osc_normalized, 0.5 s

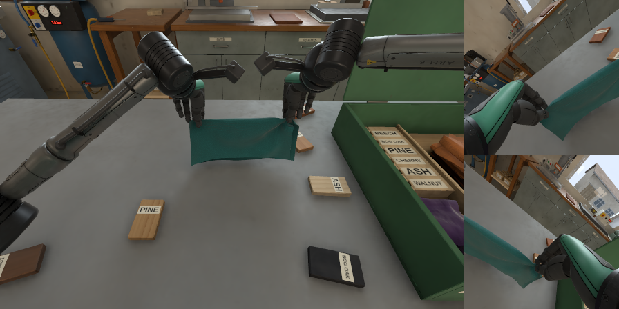R 614 -138 959, 10 -1 -100, 100 0 10, 0, tips 14 39 125, 21 50 125, 3 49 126, -12 47 122, -28 49 110. L 617 82 947, 11 0 -99, -99 0 -11, 0, tips 14 -37 126, 20 -52 126, 4 -50 127, -12 -47 122, -28 -49 109. Base. Head 0 32. Camera 173 0 1240, 73 0 -68, 0 -100 0

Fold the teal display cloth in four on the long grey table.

[-0.097, -0.017, -0.156, -0.001, -0.035, -0.001, 1.00, 0.000, 0.000, 0.000, 0.000, 0.000, 0.000, 0.000, 0.000, 0.000, 0.000, 0.000, 0.000, 0.000, 0.000, 0.000, -0.079, -0.016, -0.145, 0.001, -0.025, 0.000, 0.99, 0.000, 0.000, 0.000, 0.000, 0.000, 0.000, 0.000, 0.000, 0.000, 0.000, 0.000, 0.000, 0.000, 0.000, 0.000, 0.000, 0.000, 0.000, 0.000, 0.000]
